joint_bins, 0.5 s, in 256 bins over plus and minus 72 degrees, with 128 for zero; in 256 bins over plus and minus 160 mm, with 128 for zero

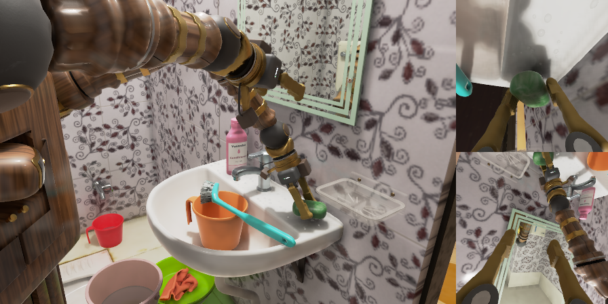R joints 117 -3 78 79 80 24 -137, 514 254 1068, 44 79 -42, -87 49 0, 60. L joints 116 16 -14 77 62 -25 -90, 606 399 740, 46 -13 -88, 27 96 0, 52. Torso joints 274. Camera 505 -369 1182, -13 92 -36, 99 14 0

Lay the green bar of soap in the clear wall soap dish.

128 128 128 128 128 128 128 152 150 127 117 136 112 106 121 108 129
